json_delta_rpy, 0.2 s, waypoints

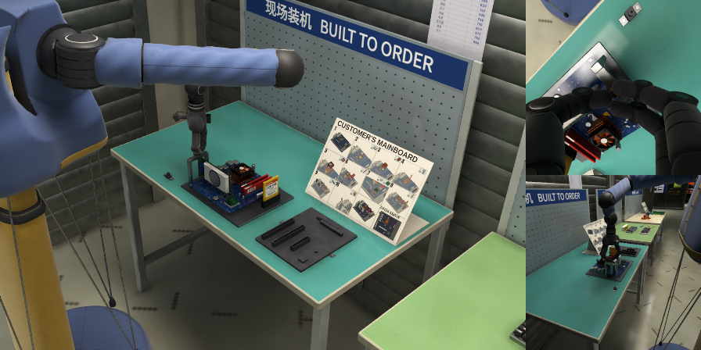R 537 -159 128, 0 2 -100, 76 65 1, 0, tips 0 -13 158, 15 8 160, -15 7 159. Base. Camera -778 -1670 1309, 62 56 -54, 67 -74 1

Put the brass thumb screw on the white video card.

{"arm": {"position": {"x": 2.5, "y": -3.8, "z": 1.7}, "rotation": {"roll": 0.0, "pitch": 0.1, "yaw": -20.5}, "thumb": {"thumb_x": 0.0, "thumb_y": 3.0, "thumb_z": -1.0}, "index": {"index_x": 0.0, "index_y": -1.9, "index_z": -0.5}, "middle": {"middle_x": 0.0, "middle_y": -0.2, "middle_z": 0.0}}}
